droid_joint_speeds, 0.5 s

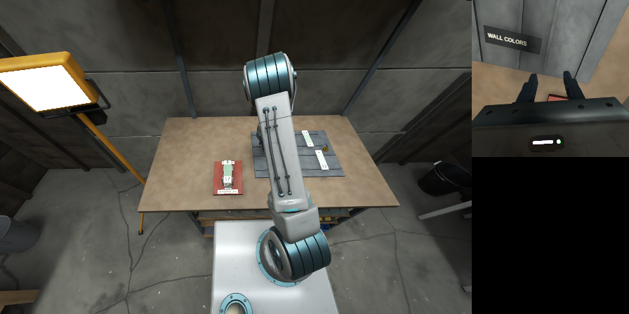R joints -17 44 -25 106 29 37 47, 560 -12 111, 0 1 -100, -95 -30 0, 45. Torso joints 554. Base. Camera -3 148 796, 59 -2 -81, -3 -100 0

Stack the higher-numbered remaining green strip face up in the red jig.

[0.26, 0.35, -0.30, -0.46, 0.31, 0.31, 0.89, 0.59, 0.000, 0.000, 0.000, 0.000]
